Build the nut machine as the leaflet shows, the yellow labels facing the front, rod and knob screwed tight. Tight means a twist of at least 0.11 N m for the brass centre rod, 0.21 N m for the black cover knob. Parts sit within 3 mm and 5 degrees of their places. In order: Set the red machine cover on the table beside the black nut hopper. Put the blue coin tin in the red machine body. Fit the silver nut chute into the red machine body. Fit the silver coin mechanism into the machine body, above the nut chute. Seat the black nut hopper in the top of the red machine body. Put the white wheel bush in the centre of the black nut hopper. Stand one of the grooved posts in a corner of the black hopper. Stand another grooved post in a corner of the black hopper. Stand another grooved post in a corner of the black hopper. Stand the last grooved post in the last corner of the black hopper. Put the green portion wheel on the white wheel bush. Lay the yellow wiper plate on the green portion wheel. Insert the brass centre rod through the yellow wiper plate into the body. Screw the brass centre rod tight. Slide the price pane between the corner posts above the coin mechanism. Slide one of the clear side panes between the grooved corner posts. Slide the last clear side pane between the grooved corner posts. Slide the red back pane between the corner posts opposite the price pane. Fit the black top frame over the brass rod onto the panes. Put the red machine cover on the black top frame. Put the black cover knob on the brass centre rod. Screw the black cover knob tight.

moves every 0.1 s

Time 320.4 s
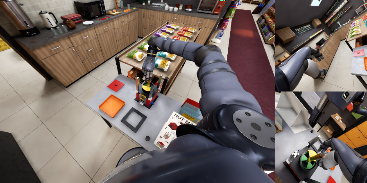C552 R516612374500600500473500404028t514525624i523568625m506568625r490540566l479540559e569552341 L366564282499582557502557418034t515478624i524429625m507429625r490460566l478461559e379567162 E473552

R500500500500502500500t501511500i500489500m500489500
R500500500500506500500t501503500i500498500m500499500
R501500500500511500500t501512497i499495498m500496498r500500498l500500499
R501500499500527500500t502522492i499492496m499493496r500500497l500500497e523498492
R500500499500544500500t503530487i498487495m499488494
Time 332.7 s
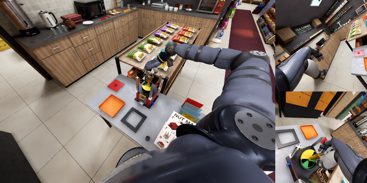C552 R516611374501600500400501496028t515525624i524568625m506568625r490540566l479539560e598549324 L366563282499582557502557418034t515478624i524429625m507429625r490460566l478461559e379566162 E473552

R500501500500449500500
R499500500500447501500
R499500500499446500500e456503526
R499500500500447499500e452497525 Le500503501
R499500500500452499500
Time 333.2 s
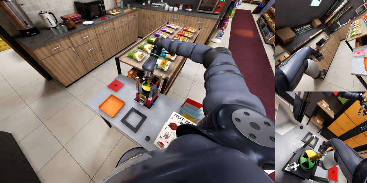C553 R516611374499600500449499414028t515525624i524568625m506568625r490540566l479539560e577552337 L366563282499582557502557418034t515478624i524429625m507429625r490460566l478461559e379566162 E473552

R500500500500466499500e469497513
R501499500500480499500
R502499500501491499500
hold
R501500500500500499500
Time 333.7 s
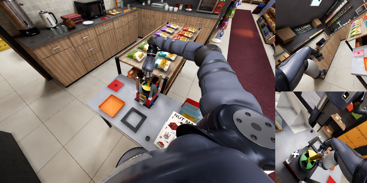C552 R516611374499600500473500404028t515525624i524568625m506568625r490540566l479539560e569551341 L366563282499582557502557418034t515478624i524429625m507429625r490460566l478461559e379567162 E473552

hold
hold
R500500500500501500500t500505500i500494500m500494500
R500500500501502500500t500511500i500490500m500489500
R500500500501505500500i500493500
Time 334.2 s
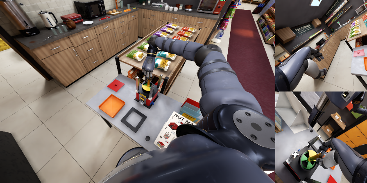C552 R516611374500600500471500404015t515530624i524561625m506560625r490540566l479539560e569551341 L366563282499582557502557418034t515478624i524429625m507429625r490460566l478461559e379567162 E473552

R500500500500511500500t501506499i499498499m500499499r500500499l500500499
R500500500500527500500t502515494i498495497m500496496r500500497l500500497
R501500499500542500500t503526488i498489495m500490493e536500485
R501500499500549500500t504527488i498487495r500500497l501500497
R501499498500551501500t504528488i498486495m499488495r500500497l501501498e543495477
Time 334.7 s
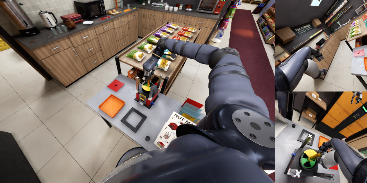C553 R516611374501600500418501443011t514534623i524560624m506560623r490540563l479539556e582552335 L366563282499582557502557418034t515478624i524429625m507429625r490460566l478461559e379567162 E473552

R500499498500552501500r500500497l501501498
R500499499500551501500t505527489r500500497l500500498
R500499499500547501500r500500497l500500498
R500499499501542500500
R499499499501539500500t506527488r500501498l500501498
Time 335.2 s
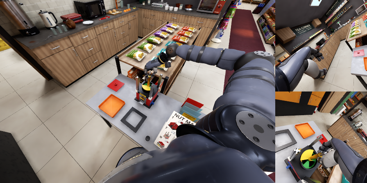C553 R516610374501600500404501526011t513534623i524560624m505560624r491540559l479540553e600549322 L366562282499582557502557418034t515478624i524429625m507429625r490460566l478461559e379567162 E473552

R500499499500537500500e510495490
R500499499500536500500
R499499500501532500500r499501499l500501499
R499499500501525500500
R500499500500516500500
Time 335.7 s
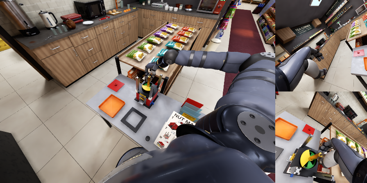C552 R516611374500600500433500574011t513534623i524560625m505560624r490541557l478542551e603548319 L366563282499582557502557418034t515478624i524429625m507429625r490460566l478461559e379567162 E473552

R500499500500507500500t506523491i498488496m500489495r500501499l500500499
Rt506520492i498489496m500490496
Rt505518494i498490497m501492497r500502499
hold
hold
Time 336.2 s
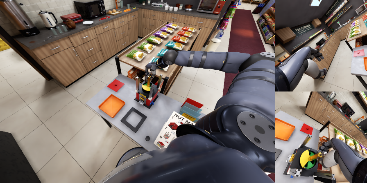C553 R516611374500600500435500576011t515533624i524560625m506559624r490543556l478542551e603548319 L366563282499582557502557418034t515478624i524429625m507429625r490460566l478461559e379567162 E473552

R499500499500508500500
R499500499500517500500
R499500499500529500500t504520492i498489496m499491496
R499500499500541500500t505525490i497487495m499489495
R499500499500547500500t505527488i497486494m499488494
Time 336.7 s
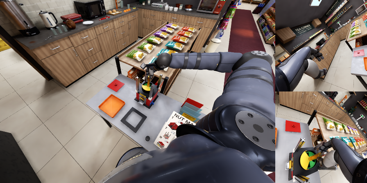C552 R516611374499600500481500598011t515534623i524560625m506559624r490543556l478542551e599549323 L366563282499582557502557418034t515478624i524429625m507429625r490460566l478461559e379567162 E473552

R499500500500549499500i497485494
R499499500500540499500
R500499500500527499500
R500499500500514500500
R500499500500505500500
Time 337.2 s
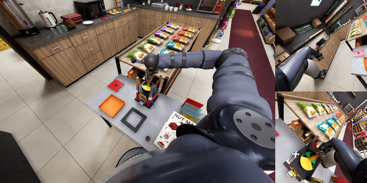C553 R516611374500600500533500594011t515534623i524560625m505559624r490543556l478542551e587551332 L366563282499582557502557418034t515478624i524429625m507429625r490460566l478461559e379567162 E473552

Rt505525489i498486494
Rt504518493i498490496m500492496
hold
hold
hold
R501498500
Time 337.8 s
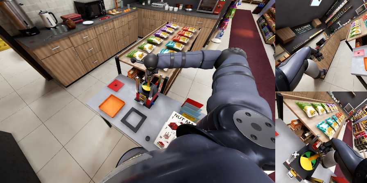C553 R516611374500600500533500594011t515533623i524560625m505559624r490543556l478542551e586551333 L366563282499582557502557418034t515478624i524429625m507429625r490460566l478461559e379567162 E473552

hold
Rt504520493i498489496
Rt504523491i498487495m500491495
Rt504526489i498486494m500489494
R500498500500503500500t504527488i497485494
R500498500500510500500t504529488i497484494m500487494
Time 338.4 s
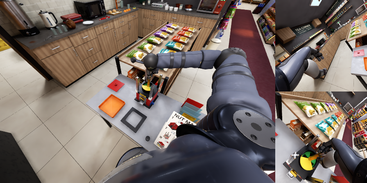C553 R516611374500600500537500593011t515533623i524560625m506559624r490543556l478542551e586551333 L366563282499582557502557418034t515478624i524429625m507429625r490460566l478461559e379567162 E473552

R500498500500521500500e483499510
R500498500500534500500
R500498500500538499500
R500499500500530499500e475500511
R501499500500519500500t508530487m499486493
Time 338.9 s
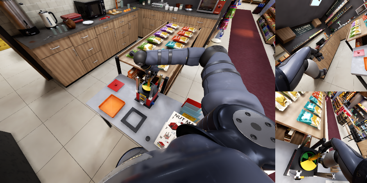C553 R516611374500600500580500560010t511533623i525557624m506559624r490543556l478542551e574552339 L367563282499582557502557418034t515478624i524429625m507429625r490460566l478461559e379567162 E473552

R501498499
R501498499500502500500
Rt511529488i496487495
hold
Rt507518494i498492497m499491496
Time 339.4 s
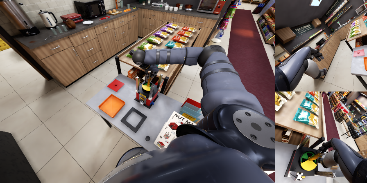C553 R516611374500600500582500557011t512533624i524558625m507559625r490543556l478542551e572552339 L366563282499582557502557418034t515478624i524429625m507429625r490460566l478461559e379567162 E473552

R501499499500499500500t501503499i500498499m500498499
R501499499500497500500t500499500i501500500m500501500
R501499499500496500500t500498500i500502500m500503500
R501499499499487500500t500497500i500503500m500504500e511495496
R500499500499466500500t500495500i500506500m500506500r500499501l500499501
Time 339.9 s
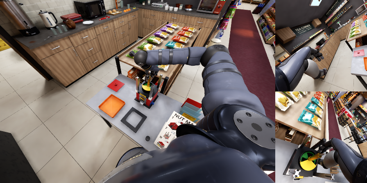C553 R516611374500600500571500570018t511529624i525561625m506563625r490543556l478542551e574551339 L366563282499582557502557418034t515478624i524429625m507429625r490460566l478461559e379567162 E473552

R500500500500449501500t502495500i499508500m500505500r500499502
R501500499500445501500t503497500i499506500m500504500r500498506l500499504e546494475
R501499499500452500500r500499504
R500499500501468500500r500499507l501499506
R499500500501483501500
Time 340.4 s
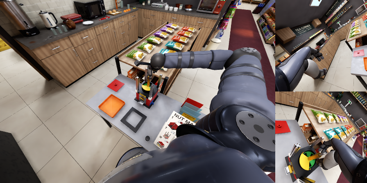C552 R516610374501600500499500600028t514526624i524568625m507568625r490541563l478540557e593549328 L366562282499582557502557418034t515478624i524429625m507429625r490460566l478461559e379567162 E473552

R499501500500493501500r500499504l501499504
Rt501500500
Rr500500501
hold
hold
hold
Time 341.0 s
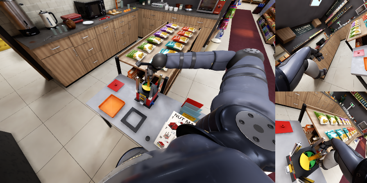C552 R516611374500600500496500600028t515525624i524568625m507568625r490540566l479539559e595549327 L366563282499582557502557418034t515478624i524429625m507429625r490460566l478461559e379567162 E473552

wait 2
Rt500501500i500499500m500498500
Rt500509500i500490500m500490500
Rt500510500i500489500m500489500
Rt500502500i499500500m500499500
Rt501510497i499497498m499497498r500500498l500500499
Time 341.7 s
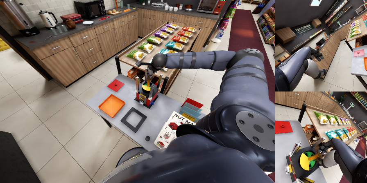C552 R516611374500600500496500600015t515531624i524561626m507561625r490540566l479539559e595549327 L366563282499582557502557418034t515478624i524429625m507429625r490460566l478461559e379567162 E473552

Rt503522491i498491496m499492495r500500497l500500497
Rt503524491i498489496m499490495r500500497l501500497
R500500500t502519493i498490497m500492497r500500497
Rt503521492i498488497m500491497r500500497l501501498
Rt503520493i499489497m500492497r500500497l501501498
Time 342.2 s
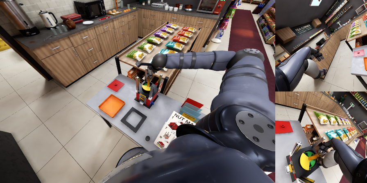C552 R516611374500600500496500600011t515534623i523561625m506559624r490540562l479539556e595549327 L366563282499582557502557418034t515478624i524429625m507429625r490460566l478461559e379567162 E473552

Rt502519493i499490497m500493497r500500497l500500498
R500500500500501500500r500500497l500500498
R499500500500511500500
R499500500500525500500r500501498l500501498
R500500501499537500500t503520492i498490496m499492496e470499521
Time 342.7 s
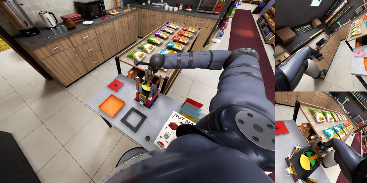C552 R516611374500600500514500599011t513534623i524561625m506560624r490540558l479540553e591549330 L366563282499582557502557418034t515478624i524429625m507429625r490460566l478461559e379567162 E473552

R500500501499546500500r500501498
R500500501500550499500t507520493m500491496r499501499l500501499
R501500500500549499500t510523491i497490496m500490495e460502519
R501500500500533499500t513525490i497489496m500488495r499501499
R501499500500513499500t514526488i497488495m499488494r500502499
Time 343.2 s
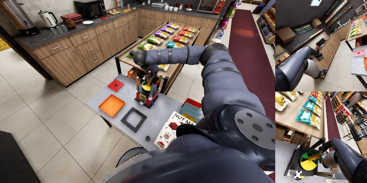C553 R516611374500600500581500558008t507536622i524559624m506559624r490542556l478541551e573550339 L366563282499582557502557418034t515478624i524429625m507429625r490460566l478461559e379567162 E473552

R501499500
Rt516526488i497488495
Rt514522492i497489496m500491496
Rt506509497i498495498m500496498
R501499501500498501500t500499500i500501500m500501500
R501499501500496501500t500498500i500502500m500502500
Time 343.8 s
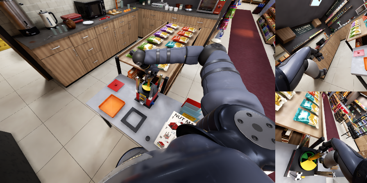C552 R516611374501600500582499557008t507536622i525560624m505558624r490543556l478541551e572550340 L366563282499582557502557418034t515478624i524429625m507429625r490460566l478461559e379567162 E473552

R500499500500494500500t500498500i500503500m500504500
R500500500500477500500t501497500i500504500m500505500e516493494
R500501500499456500500t504493501i500506501m500506501r500499502l500500502
R501500499499446500500t507492502i499504501m501505502r500497504l500499503
R502499499500446500500i499503500m501504501r500499505l501498506
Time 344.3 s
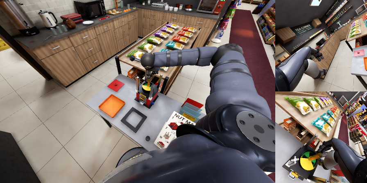C552 R516611374501600499538501593024t510528623i525567625m506566625r490542558l478541553e585548334 L366563282499582557502557418034t515478624i524429625m507429625r490460566l478461559e379567162 E473552

R501499500501459501500t504498501i499501500r500499503
R500500500501476501500i500501500m500501500r500500502l500500503
R499500500500489500500r500500502l500500502
Rt501500500r500500502l500500502
R499500500r500500502
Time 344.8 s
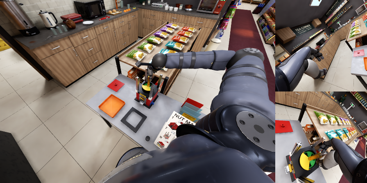C553 R517611374501600500496500600027t514525624i524568625m506568625r490541563l478540558e595548327 L366563282499582557502557418034t515478624i524429625m507429625r490460566l478461559e379567162 E473552

Rr500500502
Rt500502500i500499500m500498500r500499503
Rt500511500i500490500m500490500l501499501
Rt501506499i499498500m500498500r500500501l501500500
Rt500501500i500499500m500499500
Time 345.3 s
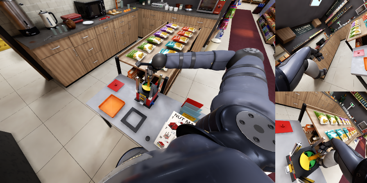C552 R516611374500600500496500600016t515532624i524562625m506562625r490540566l479539560e594548327 L366563282499582557502557418034t515478624i524429625m507429625r490460566l478461559e379567162 E473552

Rt500501500i500499500m500498500
Rt501513497i499492499m500492498r500500499l500500499
Rt503525491i498487496m499487495r500500497l500500497
Rt504531486i497484494m499486493
Rr500500497
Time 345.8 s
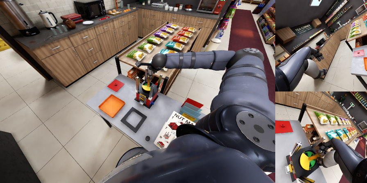C552 R516611374500600500496500600011t515534624i523561625m506559624r490540563l479540557e594548327 L366563282499582557502557418034t515478624i524429625m507429625r490460566l478461559e379567162 E473552

Ri498484494m500487494r500500497l501501498
Ri498484494l501501498
Rr500500497l500500498
Rt503529487m499486493l500500498
Rr500501497l500500498
R500500500500511501500e492497507
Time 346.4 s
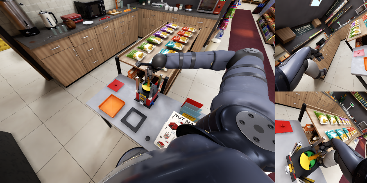C552 R516611374501600500496500600011t515534624i525560625m506560625r490540559l479540553e594549327 L366563282499582557502557418034t515478624i524429625m507429625r490460566l478461559e379567162 E473552

R500500500500525501500t503528487i497485494l500501498
R500500501500538500500t504528488m499486494r499501498
R500500501499546499500e462501524
R500500501499550499500t508527488i496488495r499501499
R501499500500549499500t512526489i496489496m499486493r500501499
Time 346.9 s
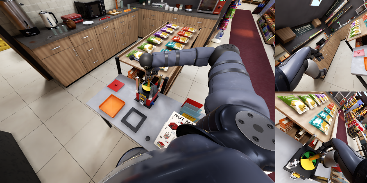C552 R516612374500600500562500578008t507536623i525557624m506560625r490542556l478541551e578549337 L366563282499582557502557418034t515478624i524429625m507429625r490460566l478461559e379567162 E473552

R502499499500533499500t515524490i497491497e475502511
R502499499500513500500t517524491
Rt518523491m500487494r500501500
Rt518523491m500488494
Rt514519493i497492497m500490495
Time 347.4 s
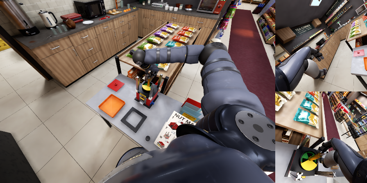C553 R516610374500600501582500557008t507536623i525557625m506559625r490543556l478541551e572549340 L366562282499582557502557418034t515478624i524429625m507429625r490460566l478461559e379567162 E473552

R501499500t507508498i499497499m500496498
R500500501t499500500i500501500m499500500r500499500
Rt500498500i500502500m499502500
Rt501498500i500503500m500503500
Rt501497500i500504500m500505500
Rt505491500i500508500m500508500r500499502l500500502
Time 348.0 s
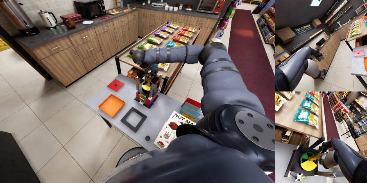C552 R516610375500600500582500557015t506532623i525561625m505563625r490542556l478541551e571549340 L366562282499582557502557418034t515478624i524429625m507429625r490460566l478461559e379567162 E473552

Rt508490501i499507500m501506500r500498506l500499503
Rt507494501i499505500l501498506
R500499499
R500491500t502501501i499501501r500500502l500500503e500493501
R500481500r500500502l500500502e500483500 Le501497498
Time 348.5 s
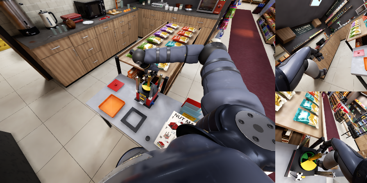C553 R516609374500600500582500557030t514524624i524569625m506569625r490540562l479539557e571548340 L366563282499582557502557418034t515478624i524429625m507429625r490460566l478461559e379567162 E473552

R500471500r500500502l500500502e500474499
R500464499r500500502e499470498
R500466499r500500502e499471497
R500475500e498477497
R500486501e498486498
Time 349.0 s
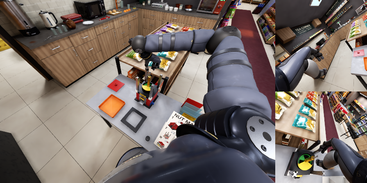C552 R516594374500600500582500557029t514525625i523569626m506569625r490540565l479539559e572534339 L366563282499582557502557418034t515478624i524429625m507429625r490460566l478461559e379566162 E473552

Re499494499
R501500500
hold
hold
hold
B500500502
